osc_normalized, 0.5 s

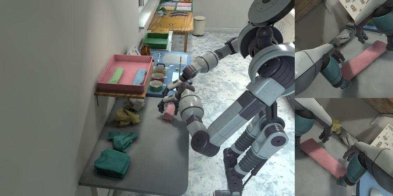R 520 -331 810, 1 -1 -100, 100 9 1, 80, tips 21 8 153, 30 108 155, 6 108 154. L 532 -168 806, 0 1 -100, -97 25 0, 79, tips 21 -8 153, 30 -108 154, 5 -108 154. Base. Camera 456 1285 1892, 13 -82 -56, -99 -15 -1

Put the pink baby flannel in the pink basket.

[-0.003, -0.001, -0.149, -0.011, -0.023, -0.046, -0.46, 0.000, -0.012, 0.000, -0.001, 0.021, 0.000, 0.000, 0.024, 0.000, 0.025, -0.001, -0.140, 0.004, -0.023, -0.046, -0.46, 0.003, 0.025, 0.000, 0.000, -0.024, 0.000, 0.000, -0.024, 0.000, 0.000, 0.000, 0.000]
